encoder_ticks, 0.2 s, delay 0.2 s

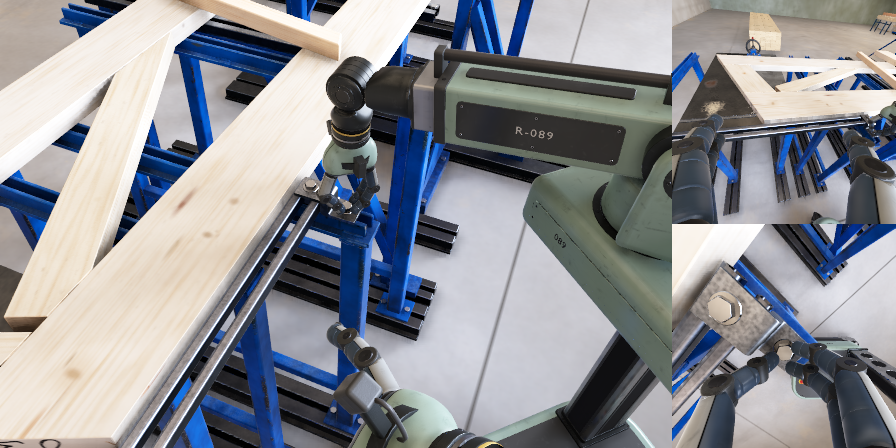R joints 48 82 15 0 -82 130, 339 -491 57, 0 -1 -100, -100 -4 0, 9, tips 0 -14 145, 12 16 147, -12 8 145. L joints -4 103 19 51 -68 34, 586 -43 346, 45 -76 -48, -84 -54 5, 126, tips 0 75 145, 12 -74 147, -12 -74 147. Torso joints 677. Camera 634 165 782, -26 -63 -73, -93 37 1
2592,2982,15,2045,1116,3525,9,0,-14,145,12,16,147,-12,8,145,2005,3222,19,2634,1276,2430,126,0,75,145,12,-74,147,-12,-74,147,677

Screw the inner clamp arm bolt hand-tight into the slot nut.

2596,2983,15,2049,1113,3327,13,0,-17,145,12,19,147,-12,10,144,2005,3222,19,2634,1276,2430,126,0,75,145,12,-74,147,-12,-74,147,677
